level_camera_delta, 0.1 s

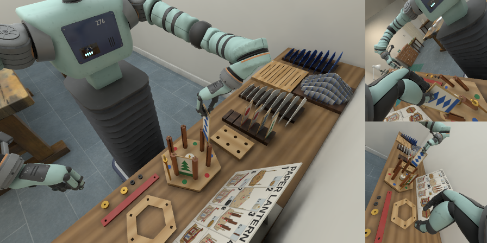R -289 399 171, 0 100 0, 100 0 8, 16, tips 13 20 104, 13 60 105, 5 36 62. L 48 399 403, -5 100 -1, 97 5 23, 0, tips 13 -34 104, 18 -45 105, 3 -45 105. Base. Camera 689, -5 74 67, 100 7 0

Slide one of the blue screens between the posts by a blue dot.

R500500500t500499500i500500500m500500500 L501515500t501491497i500505498m500503498
